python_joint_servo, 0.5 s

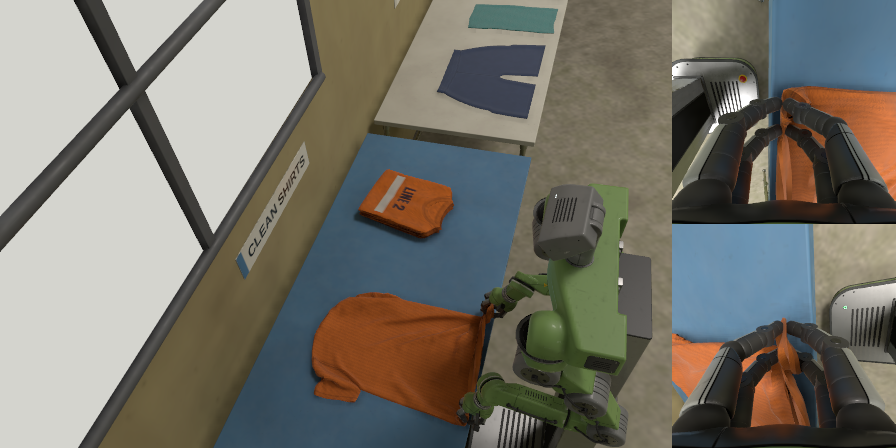R joints -9 -63 14 137 148 78 -1, 229 -215 867, 40 -10 -91, -90 15 -41, 0, tips 19 -7 147, 18 9 148, -18 8 148, -18 -7 147. L joints -5 -53 13 134 150 95 -24, 235 190 844, 25 0 -97, 97 0 25, 0, tips 17 6 147, 18 -10 148, -18 -8 148, -18 8 148. Torso joints 772. Base. Camera 189 927 2710, 30 -58 -76, -94 -31 -13
right.servo_j([-0.149, -1.100, 0.245, 2.388, 2.588, 1.355, -0.017])
right.gripper.move(0.000)
right.move_thumb(0.019, -0.007, 0.147)
right.move_index(0.018, 0.009, 0.148)
right.move_middle(-0.018, 0.008, 0.148)
right.move_ring(-0.018, -0.007, 0.147)
left.servo_j([-0.090, -0.917, 0.223, 2.332, 2.614, 1.664, -0.414])
left.gripper.move(0.000)
left.move_thumb(0.017, 0.006, 0.147)
left.move_index(0.018, -0.010, 0.148)
left.move_middle(-0.018, -0.008, 0.148)
left.move_ring(-0.018, 0.008, 0.148)
torso.move(0.772)
base.move(0.000, 0.000, 0.000)

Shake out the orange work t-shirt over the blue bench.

right.gripper.move(0.050)
right.move_thumb(0.018, -0.032, 0.146)
right.move_index(0.018, 0.033, 0.146)
right.move_middle(-0.018, 0.032, 0.146)
right.move_ring(-0.018, -0.033, 0.146)
left.servo_j([-0.090, -0.917, 0.223, 2.331, 2.613, 1.666, -0.414])
left.gripper.move(0.045)
left.move_thumb(0.018, 0.030, 0.146)
left.move_index(0.018, -0.030, 0.146)
left.move_middle(-0.018, -0.031, 0.147)
left.move_ring(-0.018, 0.032, 0.146)
